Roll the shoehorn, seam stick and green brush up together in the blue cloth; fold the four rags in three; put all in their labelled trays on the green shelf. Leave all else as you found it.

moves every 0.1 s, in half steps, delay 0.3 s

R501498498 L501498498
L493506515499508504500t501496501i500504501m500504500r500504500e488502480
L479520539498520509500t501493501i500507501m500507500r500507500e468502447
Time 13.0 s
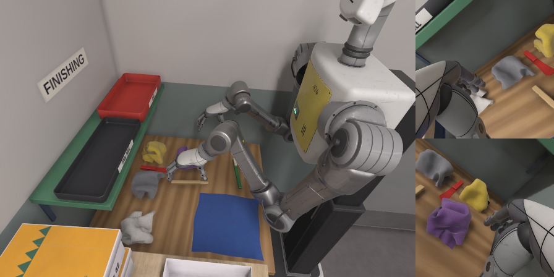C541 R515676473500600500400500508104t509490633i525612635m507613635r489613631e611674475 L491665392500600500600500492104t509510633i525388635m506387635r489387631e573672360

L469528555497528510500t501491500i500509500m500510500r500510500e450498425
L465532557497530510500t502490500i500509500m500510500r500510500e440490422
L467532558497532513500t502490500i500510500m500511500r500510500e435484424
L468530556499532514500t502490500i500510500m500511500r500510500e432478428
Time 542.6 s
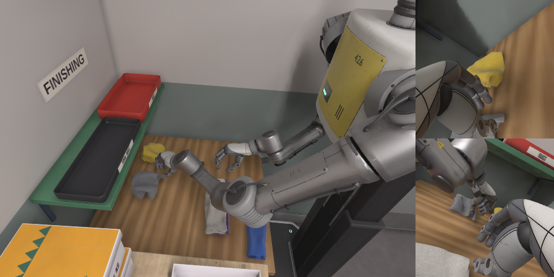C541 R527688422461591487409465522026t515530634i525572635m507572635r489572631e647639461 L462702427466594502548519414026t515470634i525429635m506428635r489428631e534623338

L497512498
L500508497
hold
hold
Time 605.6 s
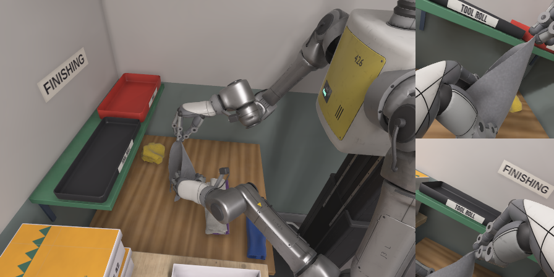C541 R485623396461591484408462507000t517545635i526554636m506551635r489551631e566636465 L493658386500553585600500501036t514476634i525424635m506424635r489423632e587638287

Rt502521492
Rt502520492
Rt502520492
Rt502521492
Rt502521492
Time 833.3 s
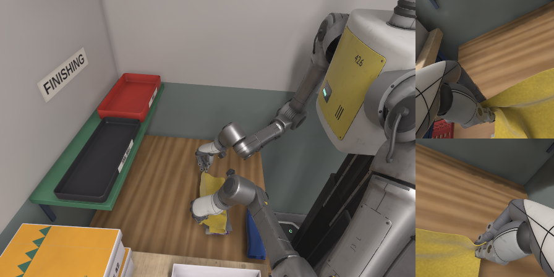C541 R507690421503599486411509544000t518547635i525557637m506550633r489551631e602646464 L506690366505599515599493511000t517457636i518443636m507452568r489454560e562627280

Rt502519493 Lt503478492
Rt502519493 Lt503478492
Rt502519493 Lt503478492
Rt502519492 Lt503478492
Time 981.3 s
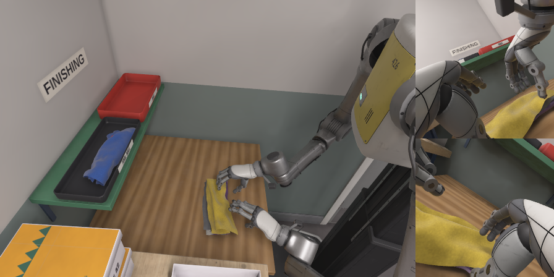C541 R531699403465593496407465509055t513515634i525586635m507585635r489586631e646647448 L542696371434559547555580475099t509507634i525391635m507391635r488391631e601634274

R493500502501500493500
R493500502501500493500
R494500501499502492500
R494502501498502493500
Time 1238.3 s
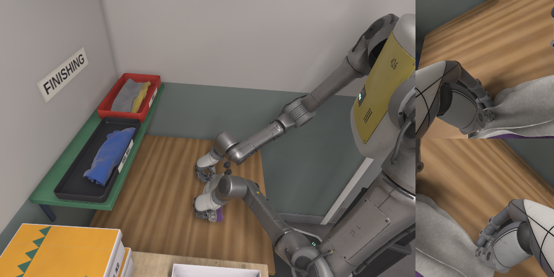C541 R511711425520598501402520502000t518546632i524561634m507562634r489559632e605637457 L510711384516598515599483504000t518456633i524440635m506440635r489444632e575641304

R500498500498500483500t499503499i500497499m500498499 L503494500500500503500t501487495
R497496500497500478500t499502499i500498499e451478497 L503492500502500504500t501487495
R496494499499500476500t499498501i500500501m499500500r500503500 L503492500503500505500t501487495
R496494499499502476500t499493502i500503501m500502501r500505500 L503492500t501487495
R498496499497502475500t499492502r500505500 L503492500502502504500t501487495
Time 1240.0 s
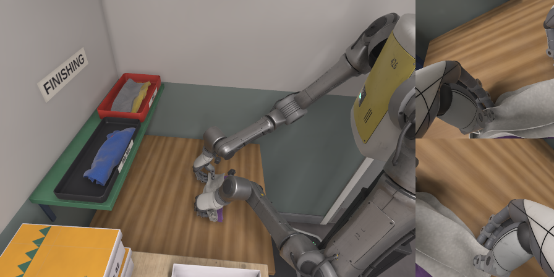C541 R512710424541591498409541501019t516533634i525568635m507568635r489569631e596633456 L510708384510598518599490503000t518456633i524440635m506440635r489444632e577641301

R507502501501500521500i500499500 Lt501487495
R507504501501500521500m500499500 Lt501487495
R506502499500500516500t500501500i500501500r500498500 Lt501487495
Rt500506499i500499500m500498500r500495500 Lt501487495
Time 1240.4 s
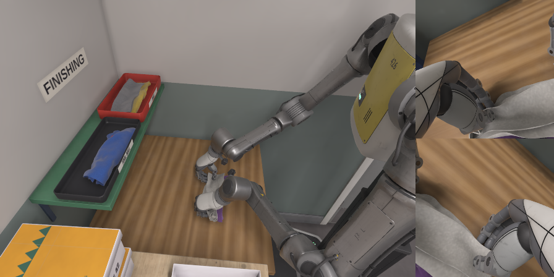C541 R513710424527596497404527501020t516533634i525569635m507569635r489570632e604636458 L510708384510598518599489503000t518456633i524440635m506440635r489444632e577641301

Rt501510498i500496499m500497499 Lt501487495
Rt501510498 Lt501487495
Rt500504499r500498500 Lt501487495
Rt498491502i500503501m500503501r500504500 Lt501487495
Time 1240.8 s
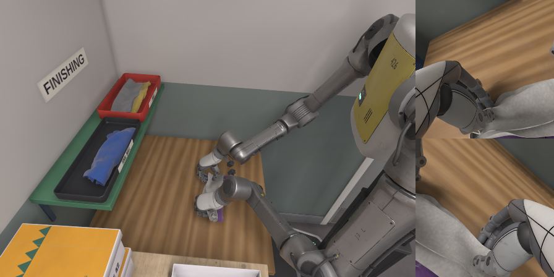C541 R513710424517599498401517501019t516533634i525569635m507568635r489568632e609639458 L510708384510598518599489503000t518456633i524440635m506440635r489444632e577641301

Rt498492502m500501501r500503500 Lt501487495
Rt499496501r500501500 Lt501487495
R503498500t500499500r500499500 Lt501487495
R504498501498502499500t500501500i500497500m500498500r500498500 Lt501487495
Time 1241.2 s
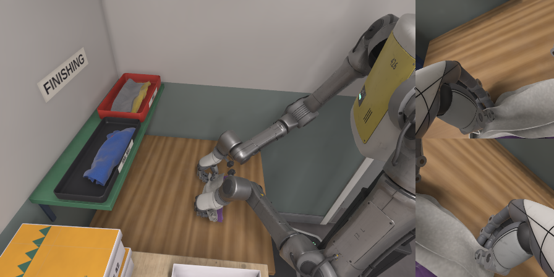C541 R513710424517599498401517501010t517540633i525566634m507566635r489565632e609639458 L510708384510598518599489503000t518456633i524440635m506440635r489444632e577641301

Rt500503500i500499500r500496500 Lt501487495
R504498501498500499500t501510498i500496499m500497499 Lt501487495
Rt501516495i499493497m500495498r500497500 Lt501487495
Rt501515495i499492497r500498500 Lt501487495
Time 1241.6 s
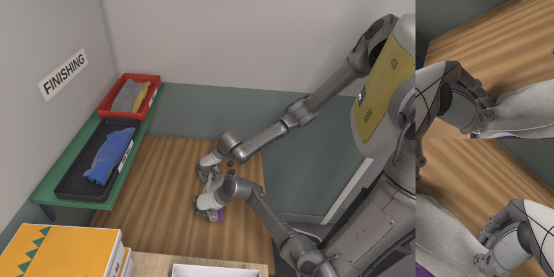C541 R513710424517598497402517502015t516536634i525568635m507566635r489566632e609639458 L510708384510598518599489503000t518456633i524440635m506440635r489444632e577641301

R503498500498500499500t500509497m500497499 Lt501487495
Rt500507497 Lt501487495
Rt500507497r500499500 Lt501487495
Rt500507497i499495499m500497499 Lt501487495
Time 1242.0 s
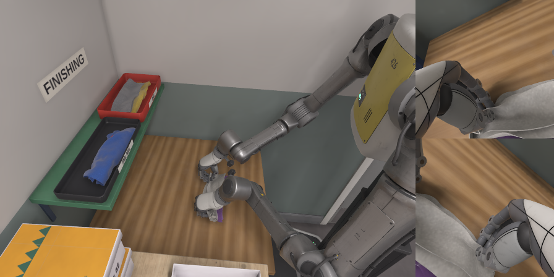C541 R513710424518598497402518502000t518547631i524563633m507563634r489562632e610639459 L510708384510598518599489503000t518456633i524440635m506440635r489444632e577641301

Rt500508497 Lt501487495
Rt500508497r500499500 Lt501487495
Rt500508497i500494498m499497499 Lt501487495
Rt500509497 Lt501487495
Rt500509497 Lt501487495
Rt500509497 Lt501487495
Rt500509497m500496499r500499500 Lt501487495
Rt500509496 Lt501487495
R503494500t500509496i499493498 Lt501487495
R503492500t500509496 L502496501t501487495
R504488501t500509496 L502494501t501487495
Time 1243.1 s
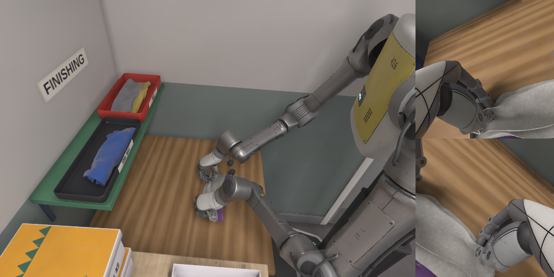C541 R514710424518598496402518501000t518547632i525563634m506562635r489560632e609639459 L510708384510598518599489503000t518456633i524440635m506440635r489444632e577641301

R504486501t500510496e494496511 L503492500t501487495
R504484501t500510496 L504490501t501487495
R503484500t500510496 L504490501t501487495
R504482498t500510496 L504488501t501487495
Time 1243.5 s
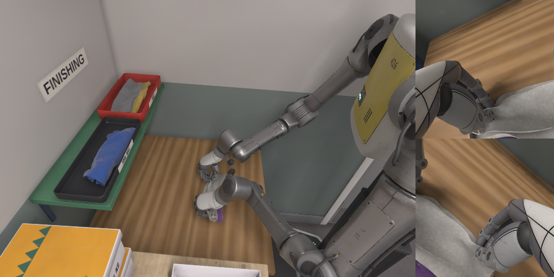C541 R514709424518598496402518501000t518546632i525562634m506562635r489559632e610639459 L510708384510598518599489502000t518456633i524440635m506440635r489444632e577641301

R506480499501502506500t500510496 L506486499500502503500t501487495
R508478499503502510500t500510496 L507482498502504504500t501487495e497496488
R510476500504502511500t500510496 L508480499503504505500t501487495e498496483
R510474500504502511500t500510496 L508476499503504505500t501487495
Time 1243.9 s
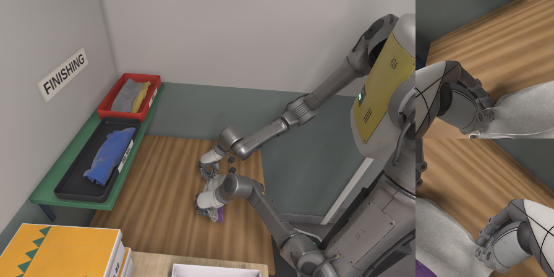C541 R514705424518598496402518502000t518546632i525562634m506562635r489559632e610638461 L511705384510598518599490502000t518456633i524440635m506440635r489444632e577641301

R508472499501502511500t500510496 L510472500503504505500t501487495
R508470499501502511500t500510496 L510470500501504506500t501487495
R511470499503502510500t500510496 L510468500501502506500t501487495
R508476499504502508500t500510496 L508476499502502504500t501487495
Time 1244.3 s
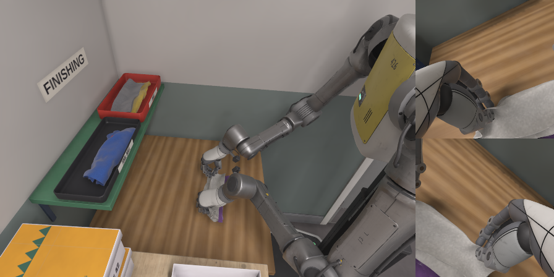C541 R515700424510599498401510504000t518546632i525562634m506562635r489559632e615640462 L512701384507598520600493499000t518456633i524440635m506440635r489444632e578641298

Rt500510496 L504488498t501487495
Rt500510496 Lt501487495
R500498500t500510496 Lt501487495
Rt500510496 Lt501487495
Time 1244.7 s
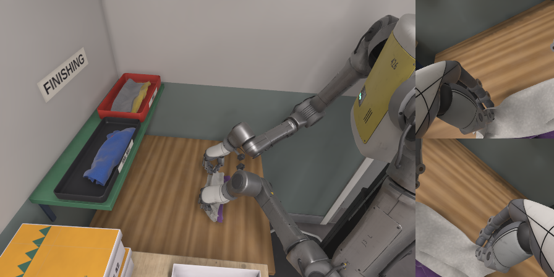C541 R517695424503600500400503505000t518546632i525562634m506562635r489559632e619641462 L513696384504598520600497497000t518456633i524440635m506440635r489444632e579640295

Rt500510496 Lt501487495
Rt500510496 Lt501487495
R502488501500502503500t500510496 L503488500502502501500t501487495
R500474503502504504500t500510496 L500472500503504502500t501487495
R498462503502506504500t500510496 L498462503503506505500t501487495
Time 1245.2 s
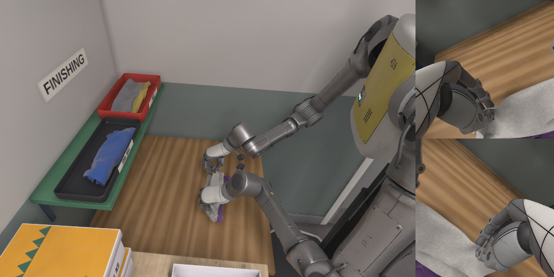C541 R516695424503600500400503505000t518546632i525562634m506562635r489559632e619641462 L513696384504598521600497497000t518456633i524440635m506440635r489444632e579640295

R496458505505506504500t500510496 L496458505503506505500t501487495e484490488
R495458506505506504500t500510496 L496458505505506504500t501487495e481490488
R493460505505506504500t500510496 L493460505505506504500t501487495e482490491
R492460507505506504500t500510496 L494460508503506505500t501487495e484492495
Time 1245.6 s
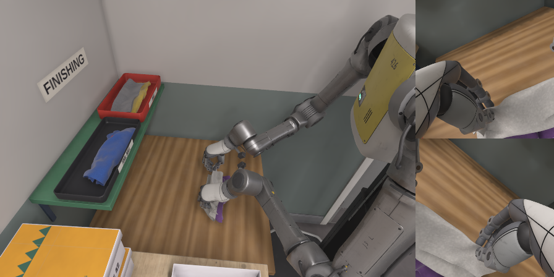C541 R516691425501600501400501508000t518546632i525562634m506562635r489559632e620641462 L513691384503598522600499495000t518456633i524440635m506440635r489444632e579640293

R491458508503506505500t500510496 L492458507503506505500t501487495
R490456510503506505500t500510496 L491456508503506505500t501487495
R489454511503506505500t500510496 L489452511505506504500t501487495
R483450515503508505500t500510496e475492506 L484450513505506504500t501487495
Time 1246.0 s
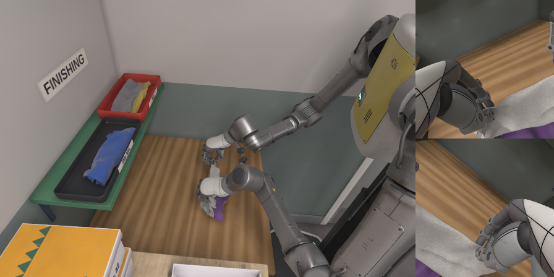C541 R514682426498600504401498512000t518546632i525562634m506562635r489559632e618641462 L511683386500597525600502490000t518456633i524440635m506440635r489444632e576638291

R480448520505508504500t500510496e471488508 L479448517503508505500t501487495
R477446520505508504500t500510496e468488505 L475448519503508505500t501487495
R477448520503508505500t500510496 L474446520503508505500t501487495
R478452518503508505500t500510496 L478452518503506505500t501487495
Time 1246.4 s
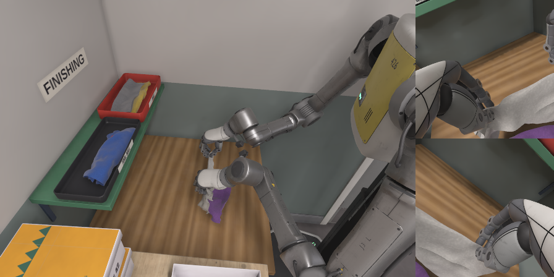C541 R512674428495600506401494516000t518546632i525562634m506562635r489559632e615640462 L509675387499596527599505487000t518456633i524440635m506440635r489444632e572636290

R481456518505508504500t500510496 L481456518503506505500t501487495
R486464514506508505500t500510496 L484466513503506505500t501487495e472486501
R490476510505508507500t500510496 L488474509503508505500t501487495
R496486505503506505500t500510496 L496486505503506505500t501487496
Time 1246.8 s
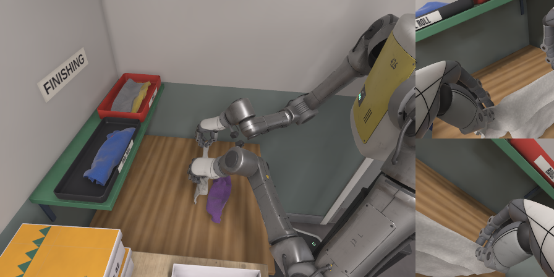C541 R506663433492599509403490522000t518546632i525562634m506562635r489559632e610638463 L502663392496595530598510481000t518456633i524440635m506440635r489444632e565633292

R500494503t500510496 Lt501487496i499509497
Rt500510496 L503498500t501487495
Rt500510496 Lt501487495m500504499r500501500
Rt500510496 Lt501487494i499510496m500505498
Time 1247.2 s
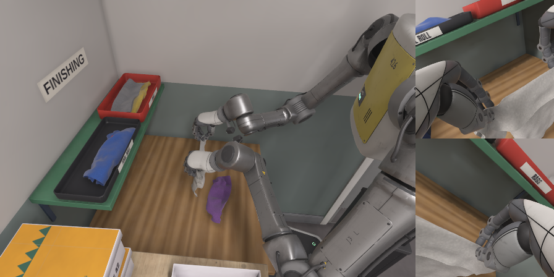C541 R503657435489599513405486527000t518546632i525562634m506562635r489559632e607637462 L499658394494594532596514477000t518456633i524440635m506440635r489444632e560631291

Rt500510496 Lt501487495
Rt500510496 Lt501486495
Rt500510496 Lt501486495
Rt500510496 Lt501486495
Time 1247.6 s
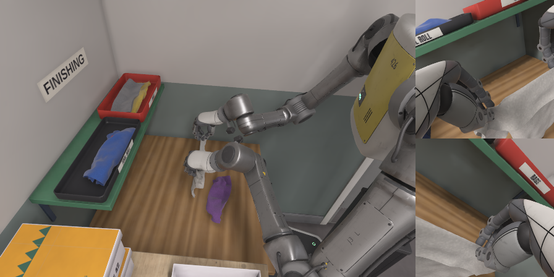C541 R503657435489599513405486527000t518546632i525562634m506562635r489559632e607637462 L499658394494594533596514477000t518455633i525440635m506440635r489445632e561631291

Rt500510496 Lt501486495
Rt500510496 Lt501486495
Rt500510496 Lt501486494
Rt500510496 Lt501486494
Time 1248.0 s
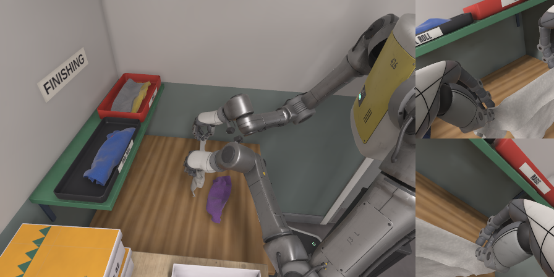C541 R503657435489599513405486527000t518546632i525562634m506562635r489559632e607637462 L499658394494594533596514477000t518455633i526440635m506440635r489445632e561631291

Rt500510496 Lt501486495
Rt500510496 Lt501486495
Rt500510496 Lt501486495
Rt500510496 Lt501486494
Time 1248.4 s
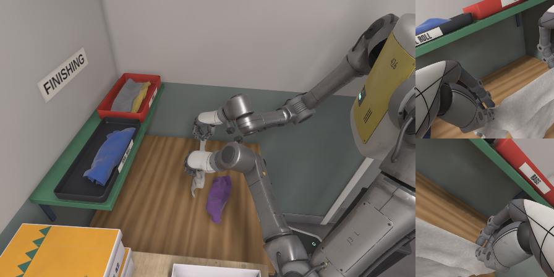C541 R503657435489599513405486527000t518546632i525562634m506562635r489559632e607637462 L499658394494594533596514477000t518455633i526440635m506440635r489445632e561631291

Rt500510496 Lt501486494
Rt500510496 Lt501486495
Rt500510496 Lt501486495
Rt500510496 Lt501486495
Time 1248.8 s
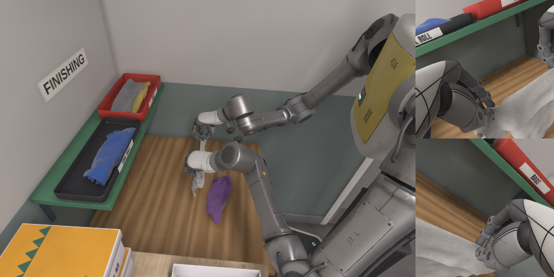C541 R503657435489599513405486527000t518546632i525562634m506562635r489559632e607637462 L499658394494594533596514477000t518455633i526440635m506440635r489445632e561631291

Rt500510496 Lt501486494
Rt500510496 Lt501486494
Rt500510496 Lt501486495
Rt500510496 Lt501486495
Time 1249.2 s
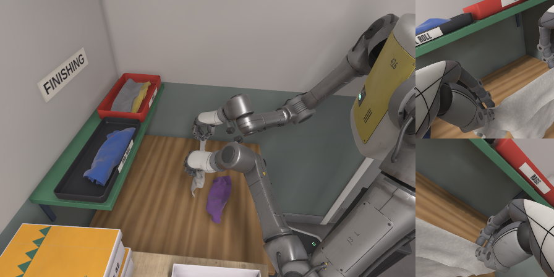C541 R503657435489599513405486527000t518546632i525562634m506562635r489559632e607637462 L499658394494594533596514477000t518455633i526440635m506440635r489445632e561631291

R499476504500502503500t500510496 L499476504500502503500t501486495
R494444508501506508500t500510496 L494444508502506507500t501486494
R489422511501508511500t500510496m500496498e472486506 L490420513503508510500t501486494
R488418516503508512500t500510496 L486414514503506512500t501486495
R484416518504508511500t500510496 L482414516503506512500t501486495e455474508
